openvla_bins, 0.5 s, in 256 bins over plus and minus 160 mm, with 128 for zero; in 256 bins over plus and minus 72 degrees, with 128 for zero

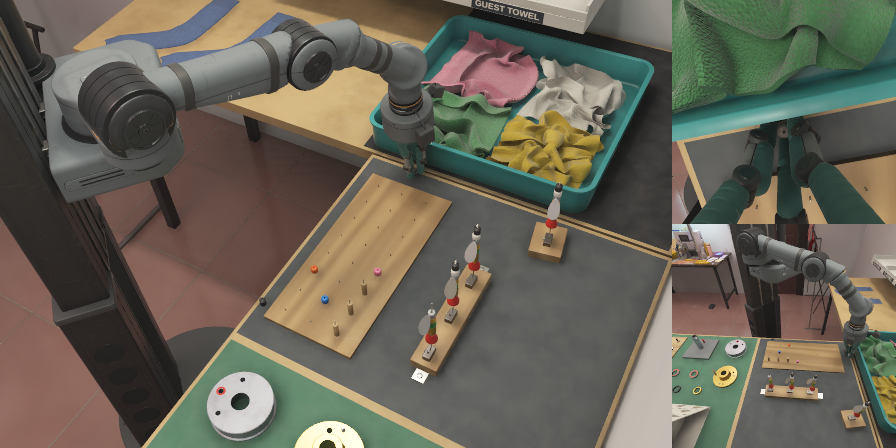R 164 -117 1538, 16 56 81, 99 -9 -13, 12. Base. Camera 1908, -9 -65 -75

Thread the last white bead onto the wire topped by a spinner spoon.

125 151 52 127 127 129 13 128 128 128
